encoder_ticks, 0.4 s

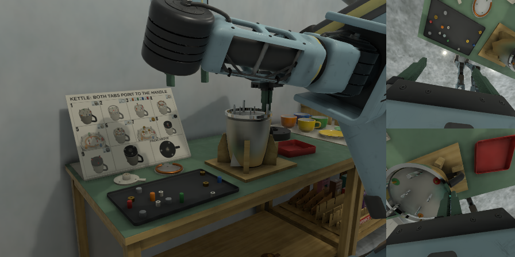R joints 124 27 -90 112 -83 91 -80, 427 -75 212, 0 -1 -100, -25 -97 1, 5. L joints 135 69 -79 117 110 -111 54, 394 344 337, -1 -1 -100, 2 -100 1, 110. Torso joints 403. Base. Camera -159 874 395, 69 -68 -23, -70 -71 0
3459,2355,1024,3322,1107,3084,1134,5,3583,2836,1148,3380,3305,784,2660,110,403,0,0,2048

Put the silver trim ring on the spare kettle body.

3448,2356,1016,3326,1093,3075,1136,0,3583,2836,1148,3380,3305,784,2660,110,403,0,0,2048
